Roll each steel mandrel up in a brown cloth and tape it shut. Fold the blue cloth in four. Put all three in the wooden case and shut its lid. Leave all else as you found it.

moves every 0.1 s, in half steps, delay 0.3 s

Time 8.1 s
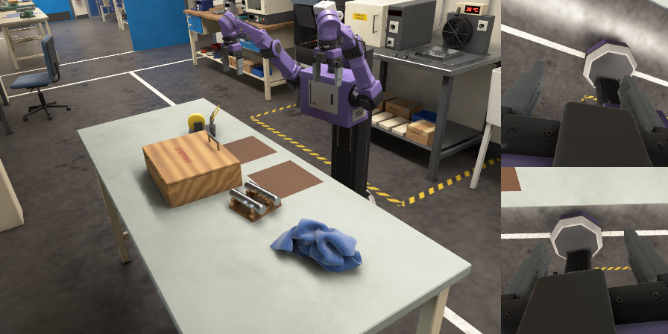C529 R472629709500600500436500577094e518618764 L566623623500600500436500577094e603606688

hold
B500500503
B502500509
B503500519
B505500529
L503502497 B506500538
R503500497 B507500546
B509500553
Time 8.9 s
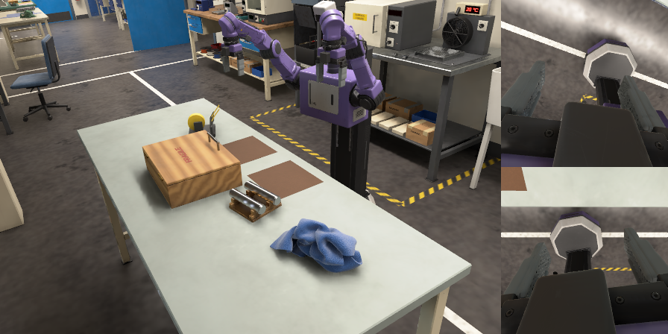C529 R474629701500600500432500574094e517618758 L572623620500600500432500574094e606606687

B510501560
R501500498 L502500499 B511501567
B512501572
B512501575
B513501578
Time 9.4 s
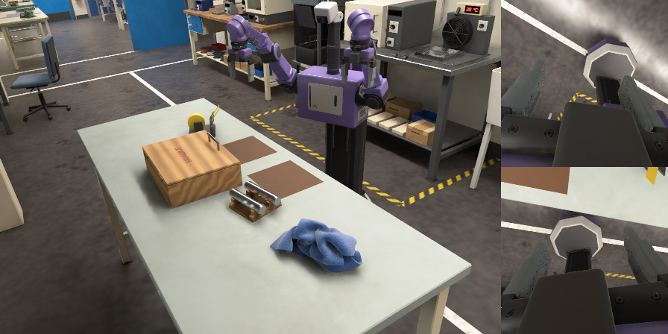C529 R487630671500600500419500558094e517618737 L599623613500600500419500558094e618606685

R502498499 L502498501 B513501581
B513501582
B513501582
B514501580
B513501577
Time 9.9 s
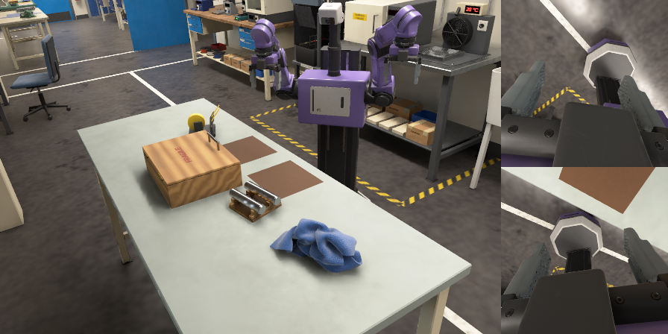C529 R515630635500600500405500531094e524619706 L640623612500600500405500532094e636606688

R498500501 B512501574
B511501570
B511501564
L498500501 B510501557
L498500499 B508501550
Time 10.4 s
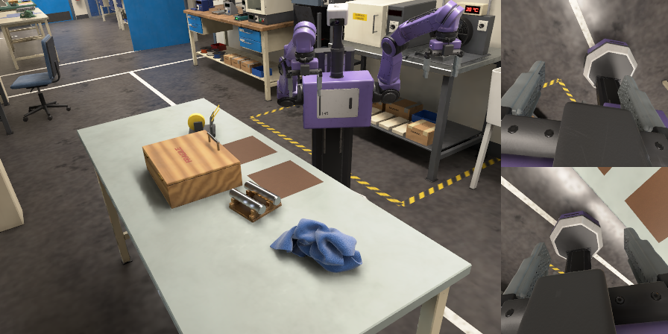C529 R551630609500600500400500503094e540619680 L677623623500600500400500503094e652606694

R496500501 B506501542
B505500533
L498498501 B504500524
B503500516
R496500499 L495500497 B502500507
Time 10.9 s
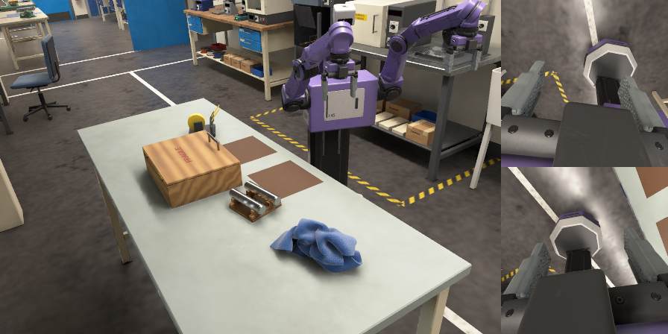C529 R576630599500600500401500485094e552618667 L698623635500600500401500485094e661606701

B507500501
B518500499
B532500500
B543500499
B552500499
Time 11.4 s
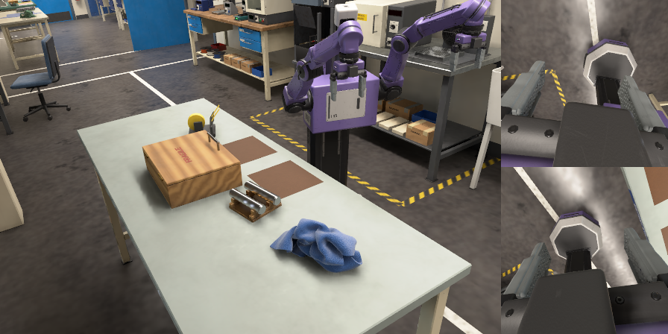C529 R580629596500600499402500482094e555618662 L701622635500600499402500482094e663606698

B559500499
B563500500
B562500500
B559500500
B553500501
